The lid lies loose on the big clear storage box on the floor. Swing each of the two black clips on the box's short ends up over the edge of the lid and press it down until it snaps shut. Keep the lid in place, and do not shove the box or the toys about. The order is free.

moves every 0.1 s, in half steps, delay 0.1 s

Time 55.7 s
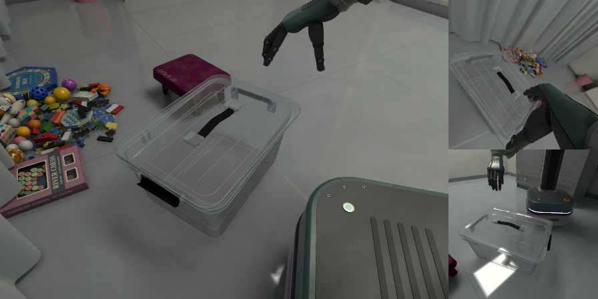C545 R538571391499600501403499525096t515488623i521606624m504606625r487607622l472604602e641531361

hold
R479514498500490500500e479524508
R448534496500474500500e452538533
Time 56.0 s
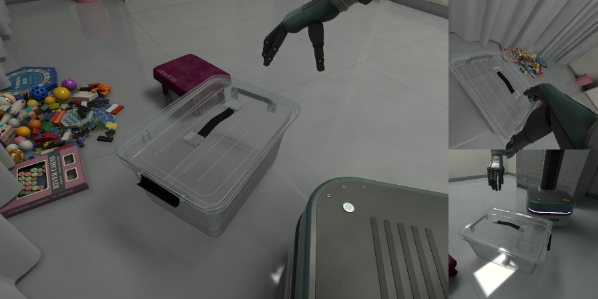C545 R537572391499600501403499523096t515488623i521606624m504606625r487607622l472604602e639533362

R423550497500462500500e435530560
R419554498500460500500e430512577
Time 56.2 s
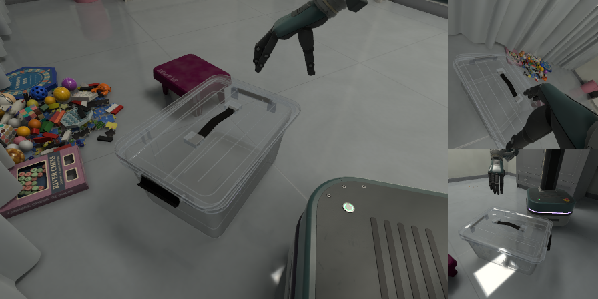C545 R529577390500600500400500510096t515488623i521606624m504606625r487607622l472604602e633536368

R418554496500460500500e427504579
R418554496500460500500e420504574
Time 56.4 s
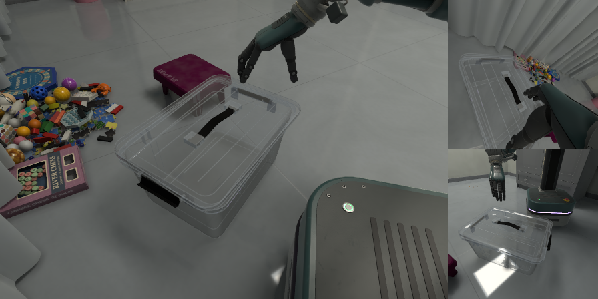C545 R521583390500600500400500496096t515488623i521606624m504606625r487607622l472604602e625537376

R418552496500458500500e414504566
R418554496498458501500e409510555
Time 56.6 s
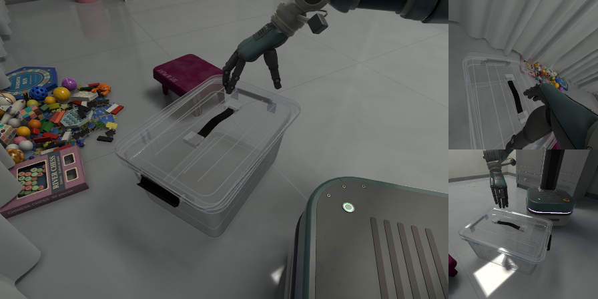C545 R513588390501600500402501481096t515488623i521606624m504606625r487607622l472604602e617537383

R418554496498458501500e404518541
R418554496500460503500
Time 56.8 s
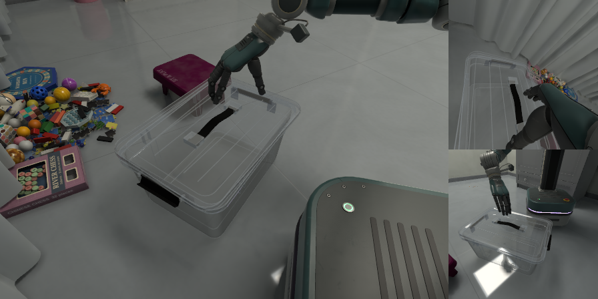C545 R504594390501600500406501467096t515488623i521606624m504606625r487607622l472604602e607539388

R435538496500470503500
R468518497
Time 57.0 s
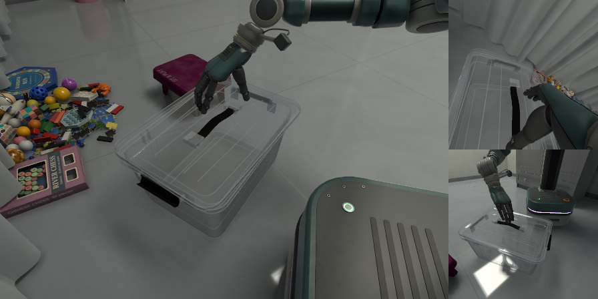C545 R497598390500600500410500456096t515488623i521606624m504606625r487607622l472604602e597541389

R493502498501496502500
hold
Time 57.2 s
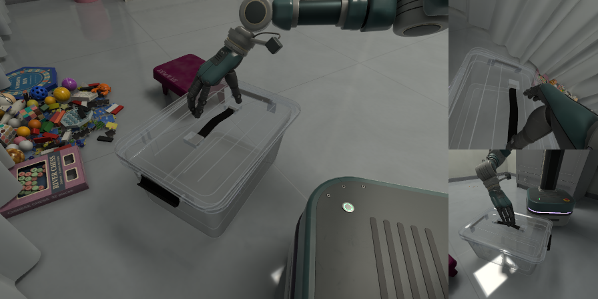C545 R496599390500600500411500454096t515488623i521606624m504606625r487607622l472604602e596542389

hold
hold
hold
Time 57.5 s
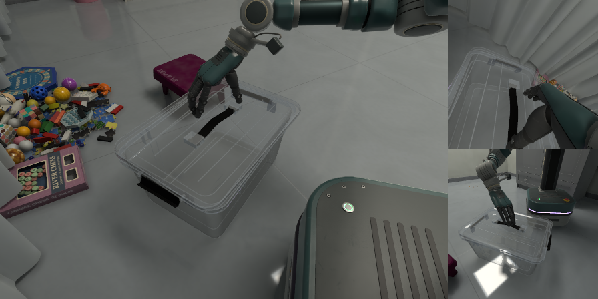C545 R496599390500600500411500454096t515488623i521606624m504606625r487607622l472604602e596542389

R502498499
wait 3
Rt500499499i500502499
Rt500492497i500509496m500505498r500502499
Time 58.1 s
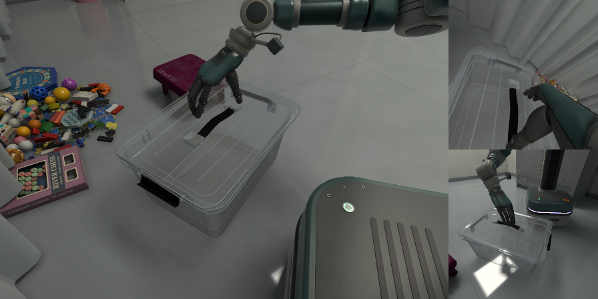C545 R496599390500600500411500454096t515488623i521606624m504606625r487607622l472604602e597542389

Rt498485492i500517490m500512493r500509495l499505497
Rt499480487i500522484m500520486r500516490l499511492
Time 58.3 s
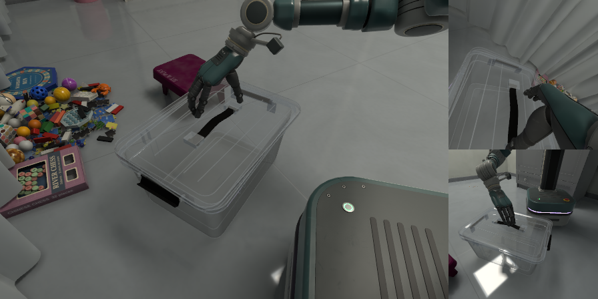C545 R496599390500600500411500454096t515481620i521612622m504611623r487610620l472605602e597542389

Rt500483487i500517487m500515489r500517488l498518484
Rt499490491i500510490m500510491l499513487
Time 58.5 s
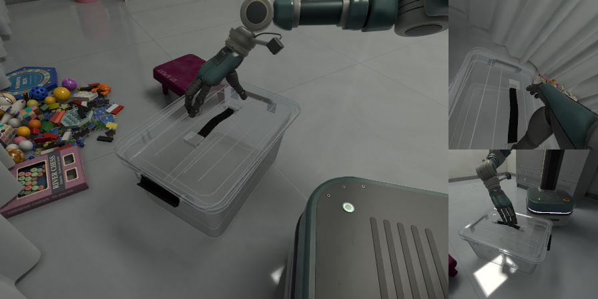C545 R496599390500600500411500454096t514468611i521625612m504624614r487621613l471615594e597542389

Rt501496495m500506495r500508493
Rr500506495l499504495
